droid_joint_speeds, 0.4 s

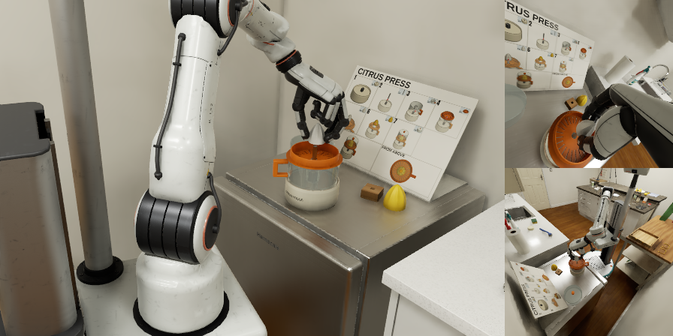R joints -51 16 96 -63 79 75, 527 364 195, 1 0 -100, 86 -51 1, 33, tips 21 37 176, 34 90 178, 9 92 178, -15 61 79, -31 60 72. Torso joints 505. Base. Camera -122 -727 706, 35 83 -44, 92 -38 2

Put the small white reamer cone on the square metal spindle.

[-0.01, 0.00, 0.01, 0.00, 0.00, 0.01, 0.87, 0.000, 0.000, 0.000, 0.000, 0.000, 0.000, 0.000, 0.000, 0.000, 0.000, 0.000, 0.000, 0.000, 0.000, 0.000, 0.000, 0.000, 0.000, 0.000]
